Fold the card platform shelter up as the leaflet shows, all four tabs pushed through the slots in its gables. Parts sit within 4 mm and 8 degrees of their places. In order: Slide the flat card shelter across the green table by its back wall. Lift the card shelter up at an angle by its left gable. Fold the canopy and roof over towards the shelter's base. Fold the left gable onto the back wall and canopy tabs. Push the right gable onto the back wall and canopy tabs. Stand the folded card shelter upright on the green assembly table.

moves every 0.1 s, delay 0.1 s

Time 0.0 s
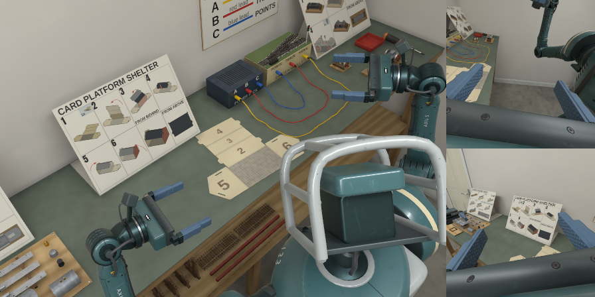C546 R562651457402507520518479596110e629722442 L480691394583507555555500417110e450751327

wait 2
B500498501
B499495502
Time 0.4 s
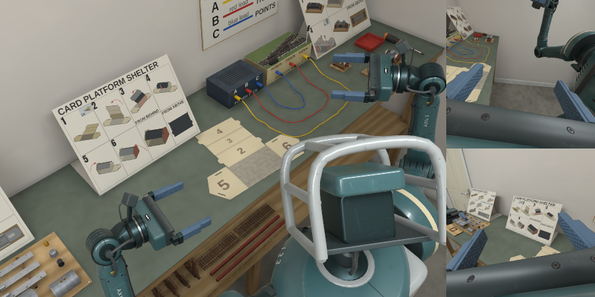C546 R562651457402507520518479596110e629722442 L480691394583507555555500417110e450751327

B498492504
B498489505
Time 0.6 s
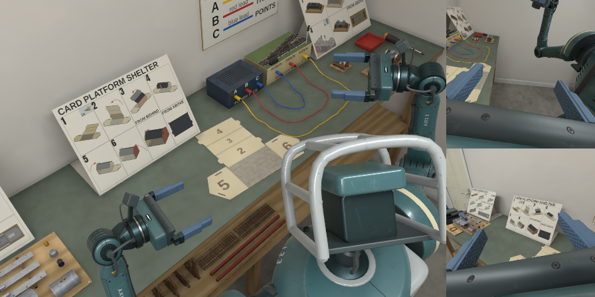C546 R563652457402507519517479596110e630722443 L481691395583507556556500417110e452751327

B498487506
B498485507
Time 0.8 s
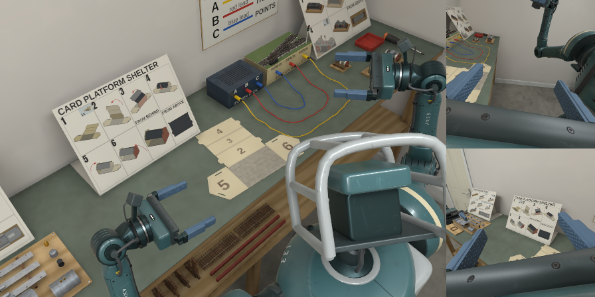C546 R565651459402507518517479596110e632722445 L483691395582507556557500418110e454751327

B497482508
B497480509
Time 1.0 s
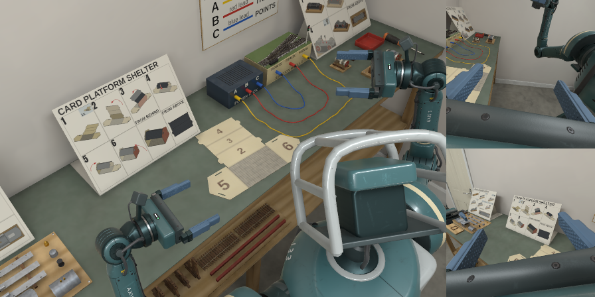C546 R566651460402507517515479597110e634722448 L486691396582507557558500418110e458751328

B496478510
B496475511
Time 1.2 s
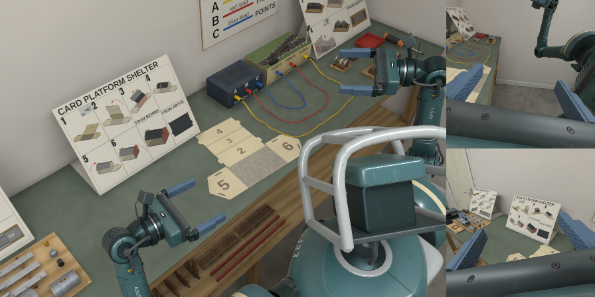C546 R569651463401507516514479597110e636722451 L489691397581507559559500419110e462751329

B495473512
B495472513
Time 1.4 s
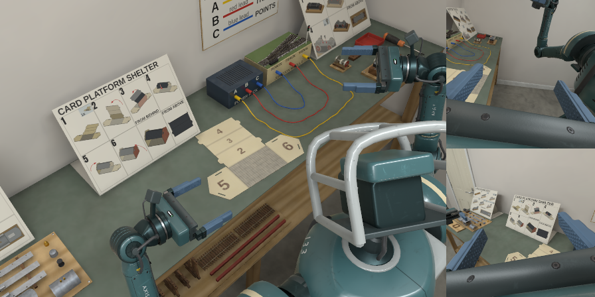C546 R572651465401507514512479597110e639722455 L493691398580507560560500420110e467751330

B495470514
B495468514
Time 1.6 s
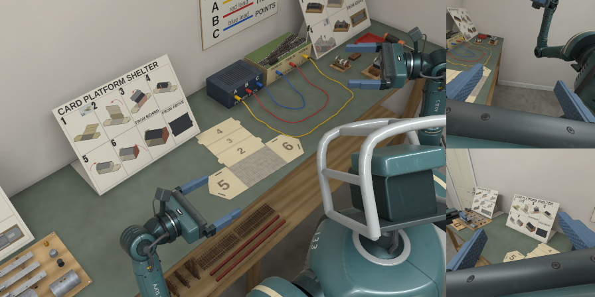C546 R575651468401507512510479597110e642722459 L497691400579507562562500421110e473751330

B495466515
B495465516
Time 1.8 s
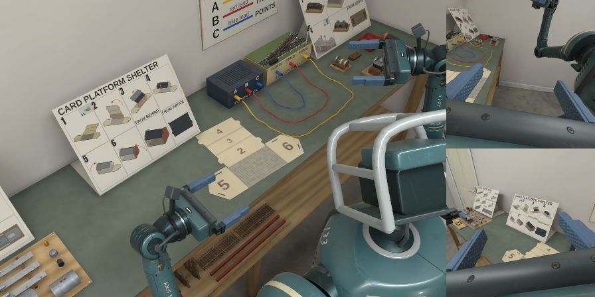C546 R578652472401507510508479597110e646722464 L502691402577507563563500423110e479751332

B494463517
B494461517
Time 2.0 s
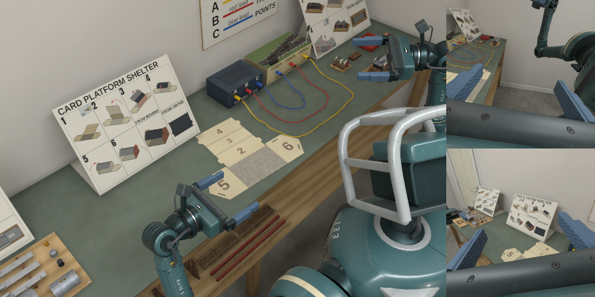C546 R582651476401507508506479598110e650722470 L508691404576507565565500424110e486751334

B494461517
B494460518
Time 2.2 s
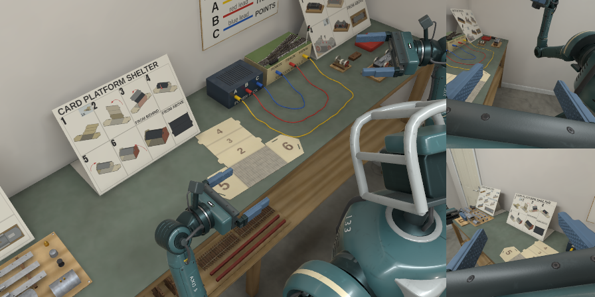C546 R586651481400507505504479598110e654722476 L513691407574507567567500426110e494751336

B493460519
B493459519
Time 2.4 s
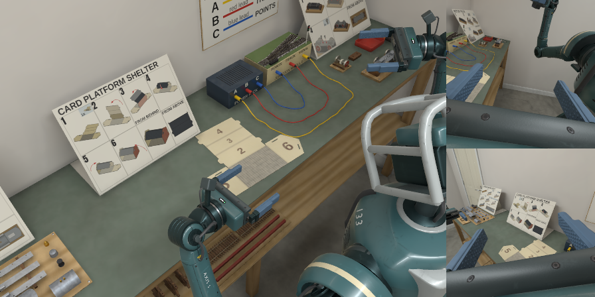C546 R589652485400507502501479598110e658722483 L519691410572507569569500428110e502751338

B493458519
B494458519
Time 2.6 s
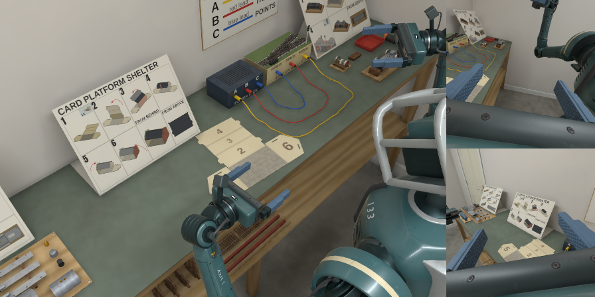C546 R593651490400507500498479598110e662722490 L525691412570507571571500430110e510751341

B494458519
B494458519
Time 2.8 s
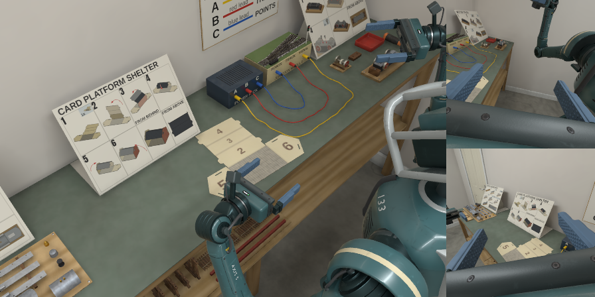C546 R597651495400507497495479598110e665722497 L531691416568507573573500432110e517751343

B493457519
B493458519
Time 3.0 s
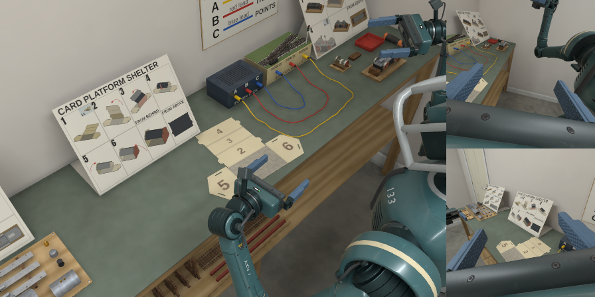C546 R600652501400507494493479598110e669722504 L537691419566507575575500434110e525751347

B493459518
B494460518
